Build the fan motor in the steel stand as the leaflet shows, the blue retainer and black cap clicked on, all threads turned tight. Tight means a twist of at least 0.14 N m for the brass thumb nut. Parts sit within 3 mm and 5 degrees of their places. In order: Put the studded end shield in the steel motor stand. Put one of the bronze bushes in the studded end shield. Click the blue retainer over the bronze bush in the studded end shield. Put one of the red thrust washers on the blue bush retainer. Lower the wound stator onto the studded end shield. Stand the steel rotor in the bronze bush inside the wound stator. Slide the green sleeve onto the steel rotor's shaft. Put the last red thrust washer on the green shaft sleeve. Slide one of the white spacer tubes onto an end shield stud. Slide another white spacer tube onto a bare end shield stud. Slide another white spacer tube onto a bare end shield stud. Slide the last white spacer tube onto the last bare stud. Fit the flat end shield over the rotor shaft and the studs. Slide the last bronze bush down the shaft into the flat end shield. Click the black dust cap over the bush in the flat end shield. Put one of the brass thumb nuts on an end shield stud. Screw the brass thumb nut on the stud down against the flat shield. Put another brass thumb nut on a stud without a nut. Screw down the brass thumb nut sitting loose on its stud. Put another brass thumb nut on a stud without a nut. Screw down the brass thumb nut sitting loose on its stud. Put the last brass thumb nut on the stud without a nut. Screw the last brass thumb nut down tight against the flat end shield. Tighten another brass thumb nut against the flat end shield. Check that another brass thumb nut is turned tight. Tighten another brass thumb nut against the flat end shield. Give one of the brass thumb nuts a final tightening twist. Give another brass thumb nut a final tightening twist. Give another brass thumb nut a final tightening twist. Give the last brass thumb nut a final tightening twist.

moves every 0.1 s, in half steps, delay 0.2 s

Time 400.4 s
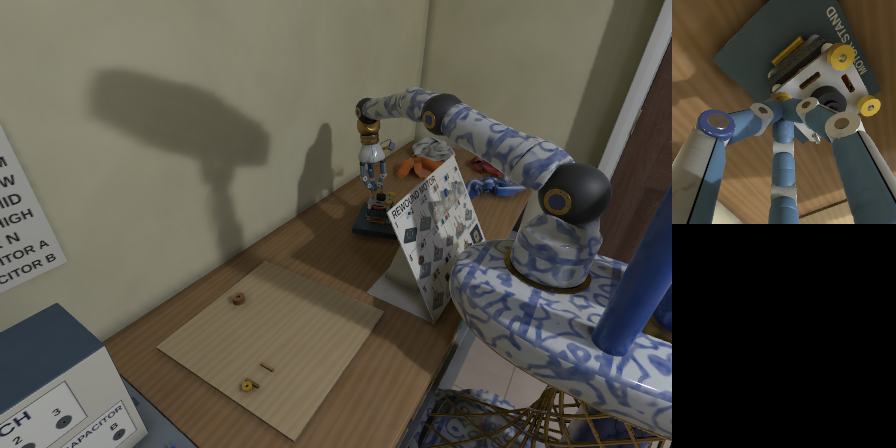C532 R532639535511599491508490401000t500491647i506502647m494503647e564561470

R500516500510592494500t500507497i492496495m507495496
R500514500513612491500i491496495
R502514499511614488500m507494496
R502514499511616490500
R502514499513614491500t500508497
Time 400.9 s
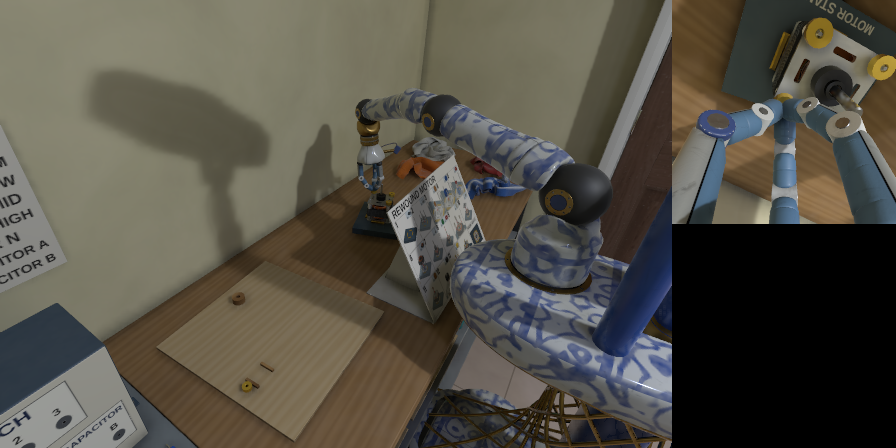C532 R532640535511599492452499412000t500491647i506502647m495504646e564561470

R503514497513616491500i490496496m508495497
R503514497513616491500
R502514499511616490500
R500514498511614490500m508495496
R500516500513614489500
